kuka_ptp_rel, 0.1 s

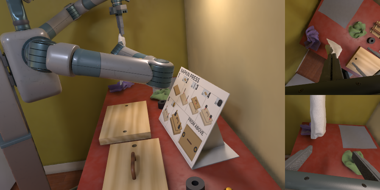R joints 69 38 -79 133 -141 62 -130, 561 12 217, 51 60 -61, 76 -65 0, 127. L joints 114 33 -91 85 109 -104 64, 636 201 431, 0 0 -100, 16 -99 0, 2. Torso joints 754. Base. Camera -57 -1135 565, 47 81 -36, 83 -54 -14

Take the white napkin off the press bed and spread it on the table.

L: GRIP(0.0)
